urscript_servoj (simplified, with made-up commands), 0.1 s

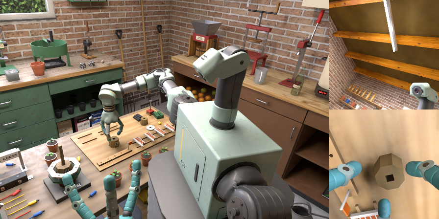R joints 97 99 -111 103 -121 92 -93, 289 -589 89, 0 0 -100, -33 -95 0, 63, tips 0 -40 146, 34 20 147, -34 20 147. L joints 15 22 -10 135 -30 35 -89, 339 115 475, 5 -56 82, -6 82 57, 142, tips 0 82 147, 71 -41 147, -71 -41 147. Torso joints 401. Base. Camera 340 469 813, -27 -84 -48, -96 28 5
right: servoj([1.7000, 1.7208, -1.9327, 1.7968, -2.1195, 1.6082, -1.6306])
right: rq_move(142)
right: set_thumb([0.000, -0.040, 0.146])
right: set_index([0.034, 0.020, 0.147])
right: set_middle([-0.034, 0.020, 0.147])
left: servoj([0.2581, 0.3887, -0.1692, 2.3525, -0.5175, 0.6043, -1.5477])
left: rq_move(0)
left: set_thumb([0.000, 0.082, 0.147])
left: set_index([0.071, -0.041, 0.147])
left: set_middle([-0.071, -0.041, 0.147])
set_torso([0.401])
set_base([0.000, 0.000, 0.0000])

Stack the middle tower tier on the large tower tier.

right: servoj([1.7088, 1.7437, -1.9722, 1.7695, -2.1108, 1.5660, -1.6602])
right: rq_move(141)
right: set_index([0.035, 0.020, 0.147])
left: servoj([0.2585, 0.3881, -0.1687, 2.3515, -0.5175, 0.6053, -1.5482])
set_base([0.000, 0.000, -0.0001])
